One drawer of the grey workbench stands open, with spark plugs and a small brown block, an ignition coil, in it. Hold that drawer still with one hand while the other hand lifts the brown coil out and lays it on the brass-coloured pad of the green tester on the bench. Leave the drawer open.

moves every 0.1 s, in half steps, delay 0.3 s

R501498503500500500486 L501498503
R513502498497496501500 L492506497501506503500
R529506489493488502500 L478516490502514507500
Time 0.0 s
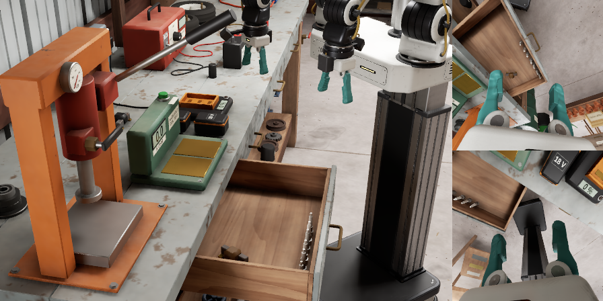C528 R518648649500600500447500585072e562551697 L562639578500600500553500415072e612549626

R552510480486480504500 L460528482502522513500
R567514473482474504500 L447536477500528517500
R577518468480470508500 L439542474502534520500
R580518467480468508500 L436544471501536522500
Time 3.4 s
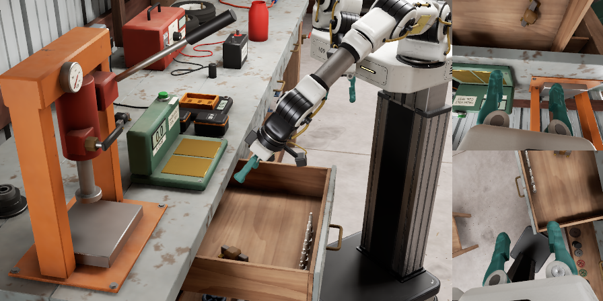C528 R573662624489587452403500523058e589551690 L509677555449585513460490409072e592595588

R501554503e502550488 L501552503e496554499
R501554503e501550490 L501552503e496554499
R501548503e501548496 L501548503e498552499
R501542504e499546502 L501544503e498548499
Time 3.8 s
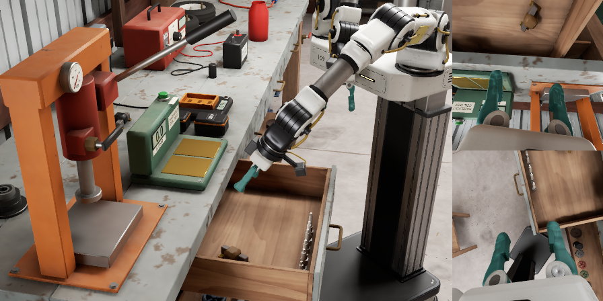C528 R573669624489587452403500523058e589558690 L509684555449585513460490409072e592602588

R501542504e498546499 L501542504e498548499
R501542504e497544501 L501540504e498546499
R499542502e498546499 L499542502e498546499
R499544502e499546497 L502542501e498548499
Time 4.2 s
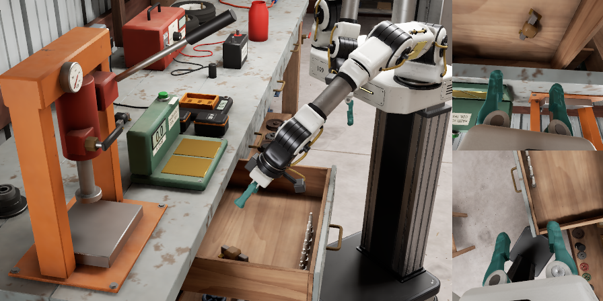C528 R573681624489587452403500523058e590570689 L509695555449585513460490409072e592614588

R501544503e498546499 L501542503e500546500
R501542503e499544502 L501540503e500546500
R501544503e500546500 L501544503e498548499
R501544503e500546500 L501542503e498548499
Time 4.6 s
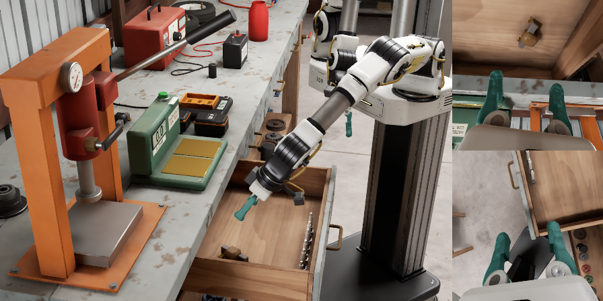C528 R573690624489587452403500523058e590579689 L509704555449585513460490409072e592623588

R501544503e497546501 L499542502e498548499
R501542503e497546501 L499542502e498548499
R501544504e498546499 L501544504e498548499
R501544503e500546500 L501542503e500546500
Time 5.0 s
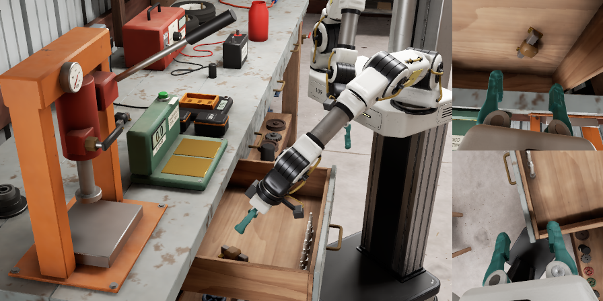C528 R573698624489587452403500523058e590586689 L509712555449585513460490409072e592630588

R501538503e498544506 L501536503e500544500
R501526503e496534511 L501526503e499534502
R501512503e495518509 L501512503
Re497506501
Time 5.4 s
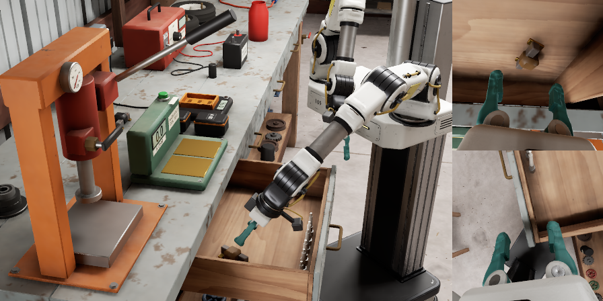C528 R573708624489587452403500523058e590597689 L509722555449585513460490409072e592641588

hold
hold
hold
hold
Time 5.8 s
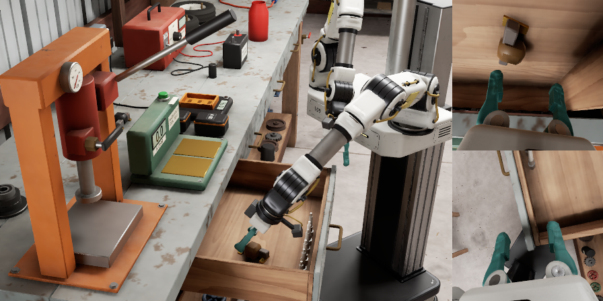C528 R573710624489587452403500523058e589599691 L509725555449585513460490409072e592643588

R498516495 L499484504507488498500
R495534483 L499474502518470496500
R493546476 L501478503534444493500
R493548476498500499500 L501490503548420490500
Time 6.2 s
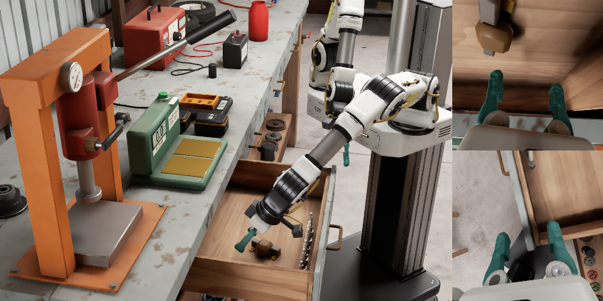C528 R573710624489587452403500523058e589599691 L509725555449585513460490409072e592643588

R496542482 L501496504558406487500
R496530486498500499460 L499496502560402485500
R498514493498500499460 L499496502560400485500
R500504500500500500460 L501498503560400485500
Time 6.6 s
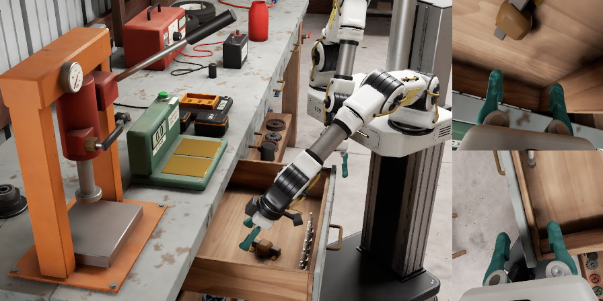C528 R572720619489587451403500523058e590606678 L509722555449585513503517402072e591640591

L501498503560400485500
L501498503560400485500
R501498503500500500460 L499498502560400485500
R501498503500500500475 L501498503560400485500
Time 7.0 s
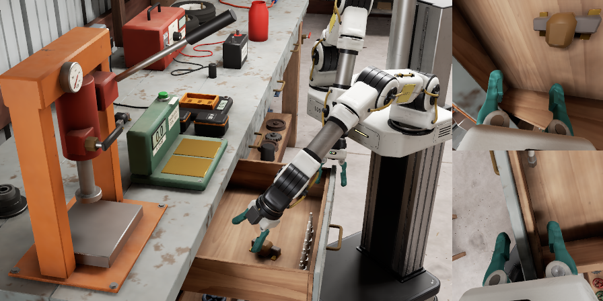C528 R571723618489587451403500523055e590608676 L509722555449585513565548441072e588639593

L501498504558402487500
L505498504554408485500
L520502509543430486500
L538506518533454484500
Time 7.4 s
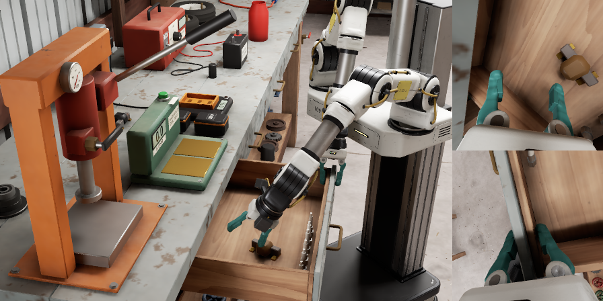C528 R571723618489587451403500523025e589608676 L509722555449585514586549518072e585638596

L550508522525470483500
L550508522524474481500
L548508521521474482500
L546508520519476483500
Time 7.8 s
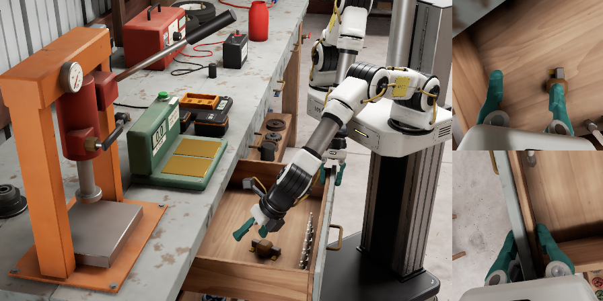C528 R571723618489587451403500523024e589608676 L513722556451586515572530562072e585636598

L538506518516480484500
L529504514513486488500
L516500508506492494500
hold
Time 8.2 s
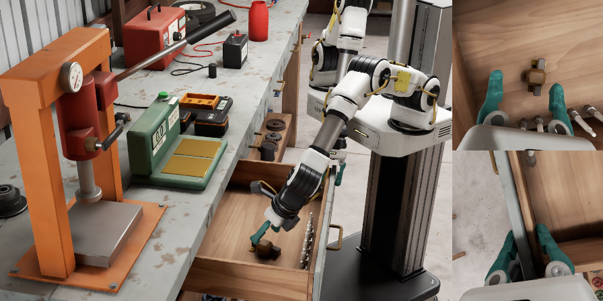C528 R571723618489587451403500523024e589608676 L523724560459589519562512578072e586632599

L501498503
hold
hold
hold
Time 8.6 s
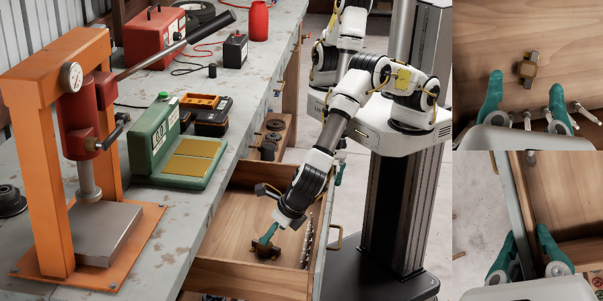C528 R571723618489587451403500523024e589608676 L526725561462590522556504582072e586631600

hold
L501496504
hold
L501496504
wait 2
L492520506500498500500
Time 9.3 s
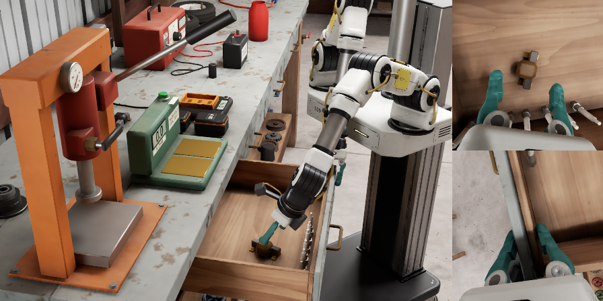C528 R571723618489587451403500523024e590608676 L526725562462590522557504582072e586631600

L482542509500496500500
L477554511500496500500
L479548512500496500500
L483538511
L486530510
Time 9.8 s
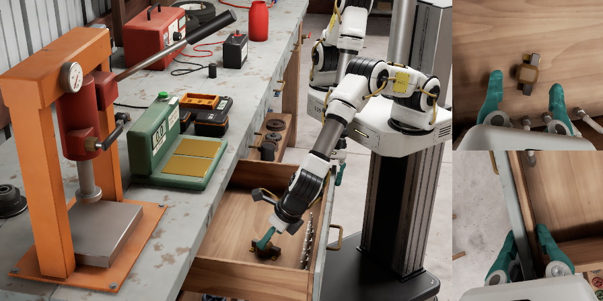C528 R571723618489587451403500523024e590608676 L523732563462590521555504583072e583636599

L492516506
L499506504
hold
L501498503500500500460
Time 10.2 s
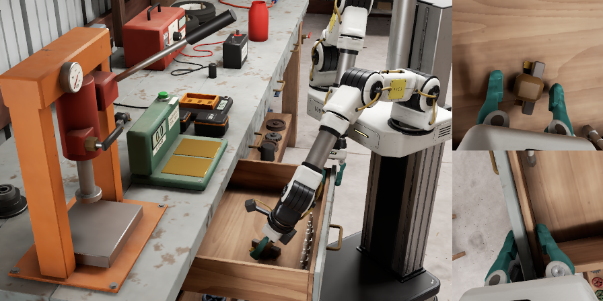C528 R571723618489587452403500523024e590608676 L521738564462590521554503584072e582641598

L499498502500500500460
L499498502500500500460
hold
L501496503
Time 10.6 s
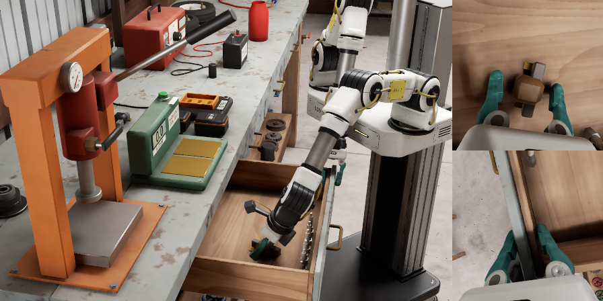C528 R571723618489587451403500523024e590608676 L520739564462590521554503584072e581642598

hold
L501498503498500499460
L501498503498500499460
L501498503500500500490
L501498503500500500490
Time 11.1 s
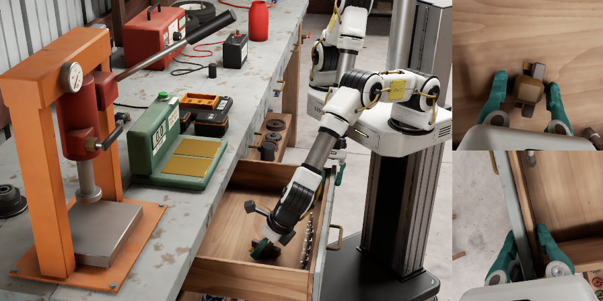C528 R571723618489587451403500523024e590608676 L520738564462590521554503584040e581642598

L501498503500500500490
hold
hold
hold
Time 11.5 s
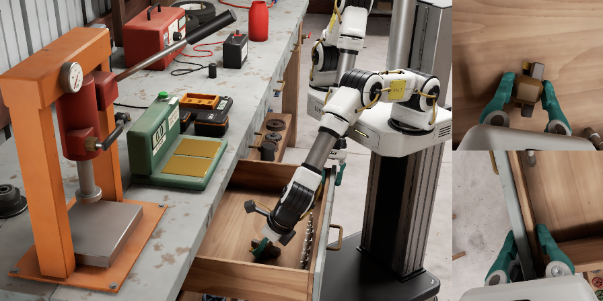C528 R571723618489587451403500523024e590608676 L521738564462590521554503584039e581642598

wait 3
Le513500488
Le526502473
Le533504467
L499494502e531502473
L495474509e519486490
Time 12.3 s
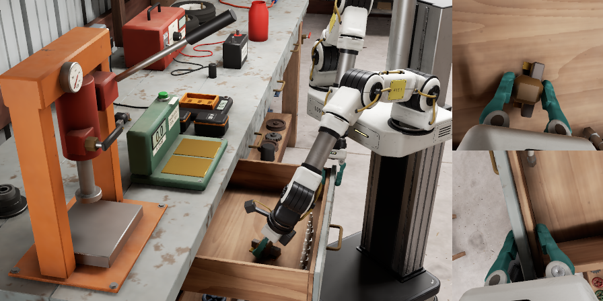C528 R571723618489587451403500523024e590608676 L521738564462590521554503584039e582642598

L486448514
L479422524500496500500
L474408531500492500500
L468400535500490500500
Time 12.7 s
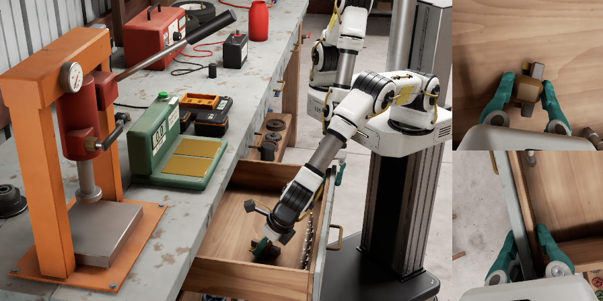C528 R571723618489587451403500523024e590608676 L520737565462590521554503584039e587641593

L465396539500488500500
L463394540500486500500
L464394540500484500500
L462398542500484500500
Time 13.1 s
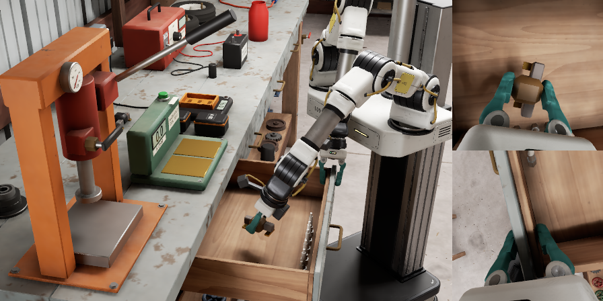C528 R571723618489587451403500523024e590608676 L515718571460590519550504587039e588626601

L461402545500484500500
L452412553500484500500
L444426563500482500500
L434446572500480500500
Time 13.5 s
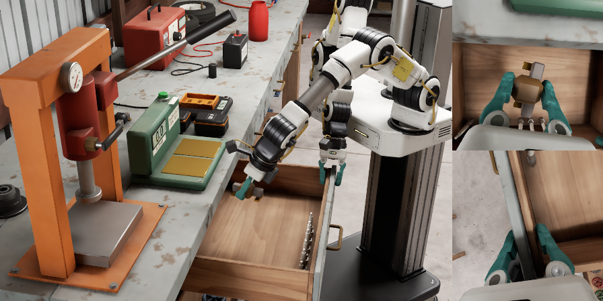C528 R571723618489587451403500523024e590608676 L507698579459590514540504592039e588617612

L428464578500480500500
L426484582500480500500
L426494584500480500500
L430502579499482502500
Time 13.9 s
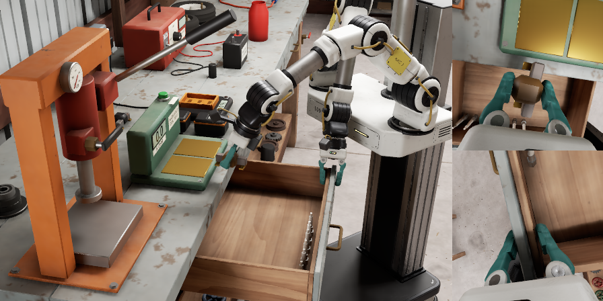C528 R571723618489587451403500523024e590608676 L496685591458590509528504596039e584615621

L437506571497484501500
L454520552497488501500
L471530534499492502500
L488534517
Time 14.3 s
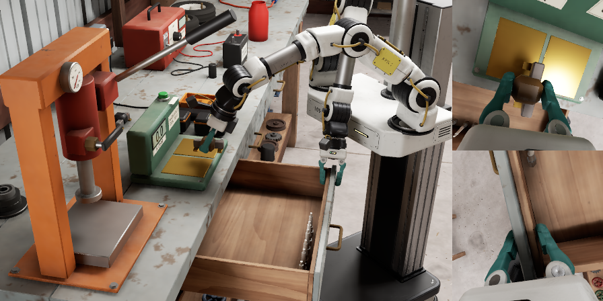C528 R571723618489587452403500523024e590608676 L481685607457590503515503599039e576621630

L497528508
L501518503
L502506501
hold
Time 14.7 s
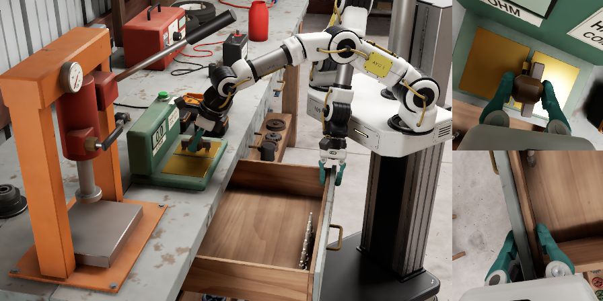C528 R571723618489587451403500523024e590608676 L476691614457590501510504599039e572626633

hold
hold
hold
hold
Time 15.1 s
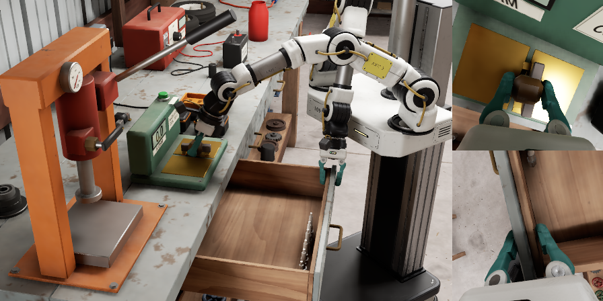C528 R571723618489587451403500523024e590608676 L476692613457590501510504599039e572626633

L502498501
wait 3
L504498501
L504502501
L502504501
L501506503
L501496503
hold
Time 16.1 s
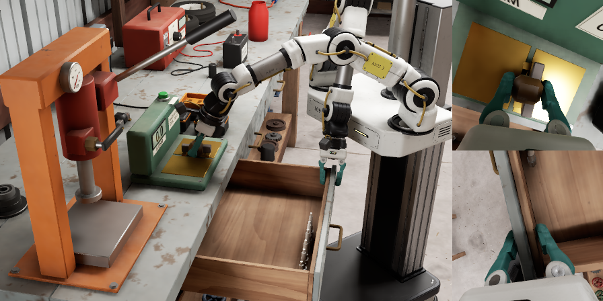C528 R571723618489587451403500523024e590608676 L476693613456590501510504599039e572626632

hold
hold
hold
hold
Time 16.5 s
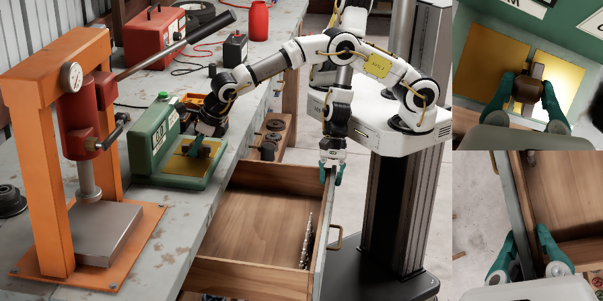C528 R571723618489587451403500523024e590608676 L476693613457590501510504599039e572626632

L502498501500500500523
hold
L501498503
hold
L501498503
hold
R501498503500500500532 L502496501
L506486502
L510470501
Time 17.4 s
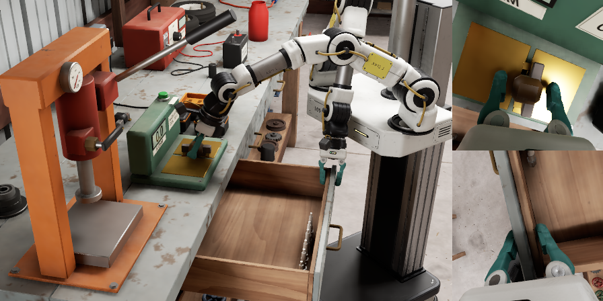C528 R571723618489587451403500523024e590608676 L476693613457590501510504599062e572626632

R502498501 L516452502
R502496501 L521436501
R502490505 L525426502
R504478512 L527422503
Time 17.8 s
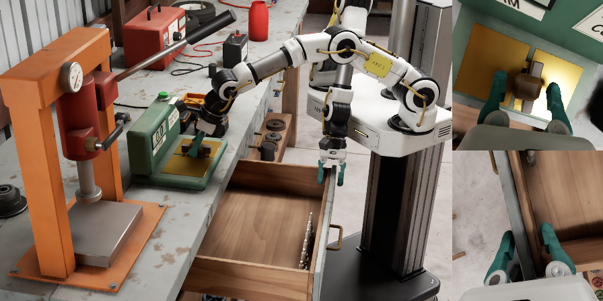C528 R571723618489587451403500523056e590608676 L477689613456590501510504599062e574623633

R505462523 L525422502
R505448527 L523430502
R504434518 L516448502
R504428508 L510466501
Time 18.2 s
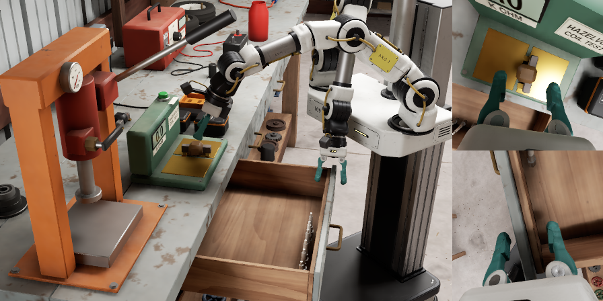C528 R572720619489587451403500523056e589605681 L482675613456590501510504599062e580615634

R502428501 L506482500
R502438501 L504494501
R500456500
R500472500
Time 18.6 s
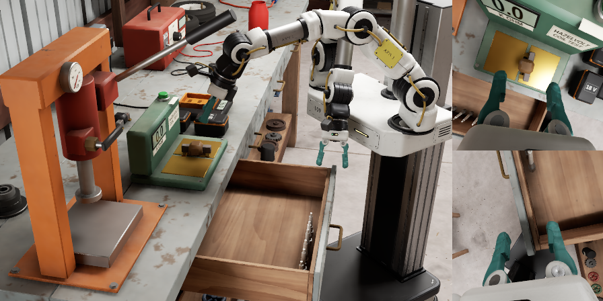C528 R572709623489587451403500523056e588599691 L484666613456590501510504599062e582613634

hold
R502494501
hold
hold
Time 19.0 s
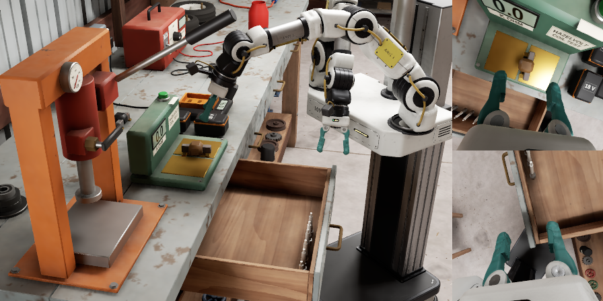C528 R572699623489587451403500523056e585596700 L485666613457590501510504599062e583613634

hold
hold
hold
R504498499
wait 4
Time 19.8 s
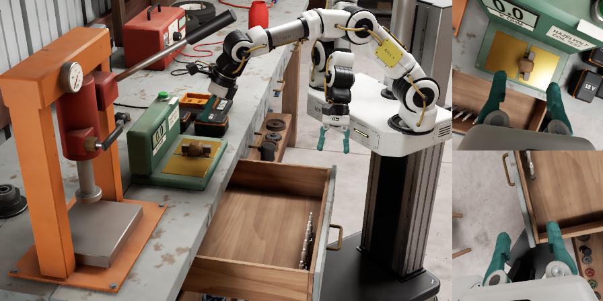C528 R572699622489587451403500523056e585596700 L485666613457590501510504599062e583613634

hold
hold
hold
hold
